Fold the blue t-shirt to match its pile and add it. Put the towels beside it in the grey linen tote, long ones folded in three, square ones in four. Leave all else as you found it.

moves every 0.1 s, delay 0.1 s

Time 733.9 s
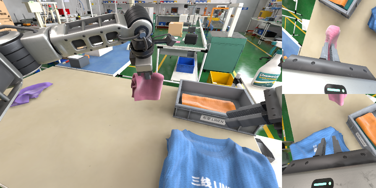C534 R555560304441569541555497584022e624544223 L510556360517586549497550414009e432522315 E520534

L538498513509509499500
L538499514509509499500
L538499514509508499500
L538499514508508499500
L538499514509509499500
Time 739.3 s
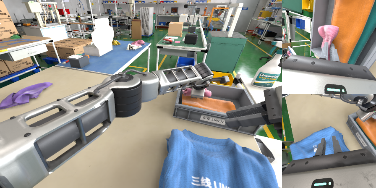C534 R555560304441569541555497584022e624544223 L568588376534575557475566429008e489541305 E520534

L495511487489500504500
L496509489491500503500
L496508489493500503500
L496508490493500503500
L497505494
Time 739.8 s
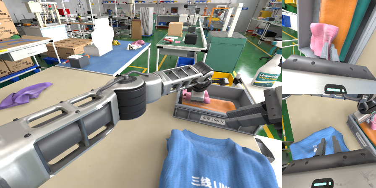C534 R555560304441569541555497584022e624544223 L566593369530585544471552419008e491542303 E520534

hold
hold
hold
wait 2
L499500499
hold
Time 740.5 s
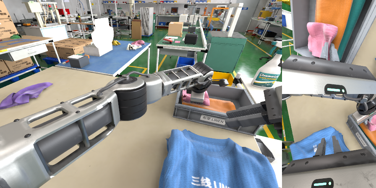C534 R555560304441569541555497584022e624544223 L566594368529586542471550418008e491542304 E520534

hold
hold
L499501499500500500519
L498502498
hold
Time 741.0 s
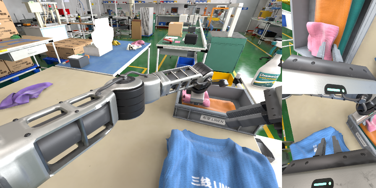C534 R555560304441569541555497584022e624544223 L565594368529586542471550418027e489542305 E520534

L500499499
L498490495
L496480490
L494475489
L494475488
